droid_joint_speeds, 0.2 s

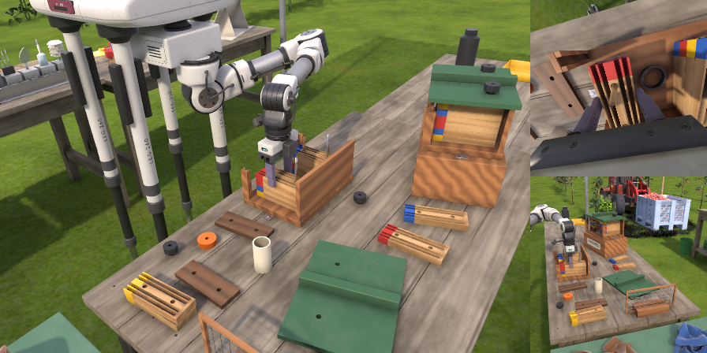R joints -64 103 83 139 76 85 105, 549 -39 89, 0 0 -100, 0 100 0, 60. Torso joints 571. Base. Camera 1127 -766 672, -55 64 -53, 77 63 -5

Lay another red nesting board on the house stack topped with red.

[0.00, 0.00, 0.00, 0.00, 0.00, 0.00, 0.00, 0.38, 0.000, 0.000, 0.000, 0.00]
